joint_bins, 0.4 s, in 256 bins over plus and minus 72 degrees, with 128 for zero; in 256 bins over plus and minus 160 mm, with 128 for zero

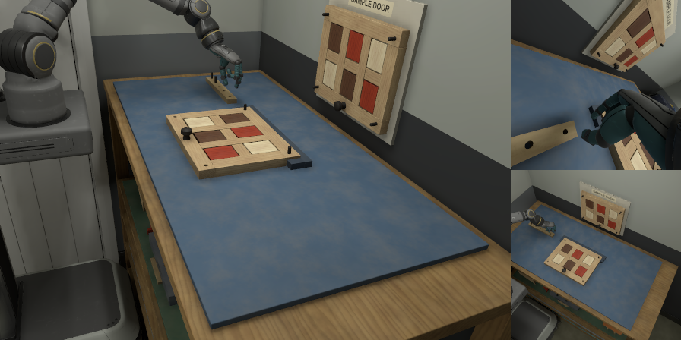R joints -47 42 -50 90 -7 42 69, 577 4 77, 3 -3 -100, 59 -81 4, 13, tips 12 22 104, 13 57 106, 6 36 62. Torso joints 525. Base. Camera 155 -1141 482, 36 79 -49, 92 -38 6

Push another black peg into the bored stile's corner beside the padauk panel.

122 143 134 99 134 156 145 40 128 128 128 128 128 128 128 128 128 128 128 128 128
